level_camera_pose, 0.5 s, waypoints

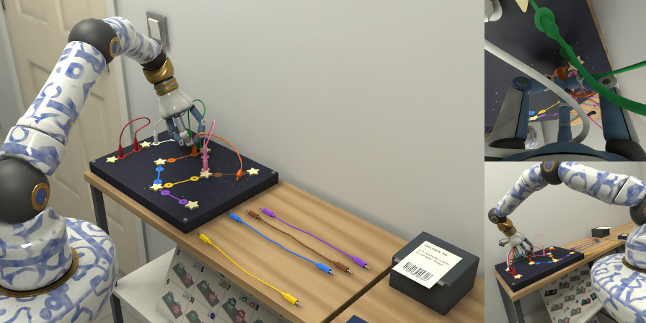R -142 728 1368, 38 89 -26, 79 -46 -41, 1, tips 0 -8 132, 9 2 134, -7 2 134. Base. Camera 788, -1 50 87, 100 2 0
R464682592538589474579454459001t500500500i500500500m500500500 B500500500

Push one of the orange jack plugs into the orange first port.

R463680593539588474578453459027t500482502i513511498m485511498
